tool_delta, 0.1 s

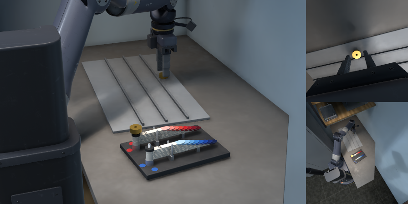R 25 585 1445, 0 100 0, 32 0 -95, 41. Base. Camera 1402, 0 43 90, 100 1 0

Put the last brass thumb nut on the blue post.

R499500511 B500500500
